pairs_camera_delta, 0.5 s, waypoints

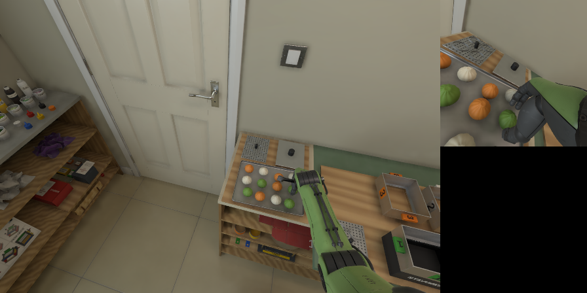R 308 168 892, 0 67 74, 42 -67 61, 46, tips 15 16 125, 24 77 126, 6 78 125, -10 40 66. Base. Camera 821, 0 -67 -74

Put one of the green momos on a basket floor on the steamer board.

position x=+1 y=+11 z=+13 rotation rx=+0.0 ry=-0.7 rz=-0.7 grip=-7 thumb thumb_x=+0 thumb_y=+6 thumb_z=+0 index index_x=+0 index_y=-5 index_z=+0 middle middle_x=+0 middle_y=-4 middle_z=+0 ring ring_x=+0 ring_y=+0 ring_z=+0 | base forward=+0 left=+0 turn_left=+0.0
